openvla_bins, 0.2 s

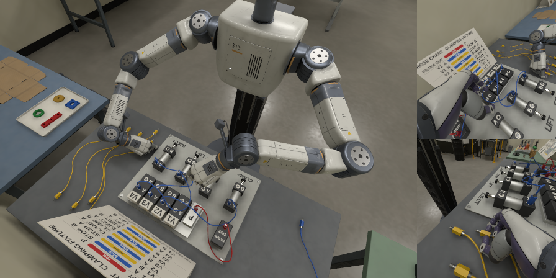R -286 27 1074, 16 10 98, 90 40 -19, 1, tips 18 35 106, 19 58 107, 6 44 65, -10 41 58, -21 40 53. L -37 113 747, -21 28 94, 86 -39 31, 21, tips 15 -22 124, 15 -72 125, 6 -44 74, -10 -40 66, -21 -39 60. Base. Camera 897, 3 -57 -82

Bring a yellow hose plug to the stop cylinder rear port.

128 128 127 128 128 128 0 128 128 128 128 128 128 128 128 128 128 128 128 128 128 128 128 128 128 128 128 128 54 128 128 128 128 128 128 128 128 128 128 128 128 128 128 128 128 128 128
